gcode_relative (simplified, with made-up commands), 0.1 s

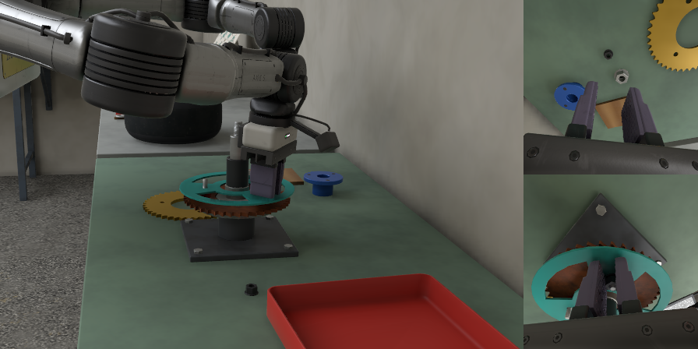R 501 -187 107, -6 3 -100, -47 -88 0, 14. L 534 45 161, 0 0 -100, -92 38 0, 30. Base. Camera 419 -1238 418, 7 96 -27, 100 -6 3

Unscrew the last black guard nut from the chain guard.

T1 G91 G1 X0.3 Y2.1 Z0.0 A0.0 B0.5 C10.7 S7.0
